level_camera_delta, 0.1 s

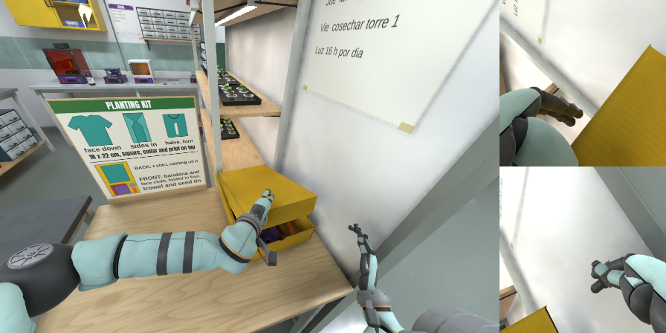R 269 422 261, -58 -1 82, 76 -39 53, 4, tips 26 79 74, 14 101 98, 3 90 105. L 71 416 351, 25 78 57, -31 62 -72, 81, tips 13 7 103, 17 -89 104, 3 -89 105. Base. Head -27 30. Camera 1402, 3 58 81, 100 -5 0

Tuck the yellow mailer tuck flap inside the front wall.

R500500500500500500496t488406527i504495503m500500500 L502517499t497499499i500500501m500501500 B500500500
